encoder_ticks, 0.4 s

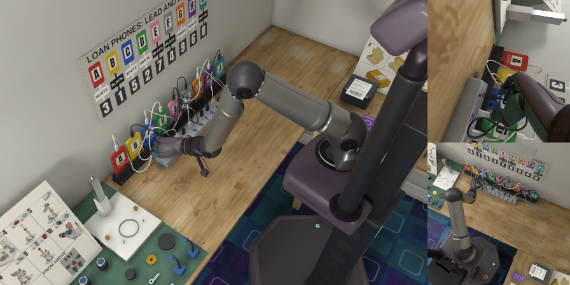R joints -40 60 -8 104 13 -51 -65, 598 278 71, 82 -26 -50, 33 94 5, 8, tips 17 30 107, 18 63 108, 6 43 74, -10 40 66, -21 39 59. Torso joints 685. Base. Camera -175 811 1168, 45 -47 -76, -72 -69 0
1594,2729,1960,3230,2195,1467,1306,8,17,30,107,18,63,108,6,43,74,-10,40,66,-21,39,59,685,0,0,2048

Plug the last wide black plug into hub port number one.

1611,2738,1967,3240,2172,1425,1336,4,17,31,107,18,60,108,6,44,74,-10,40,66,-22,39,59,685,0,0,2048
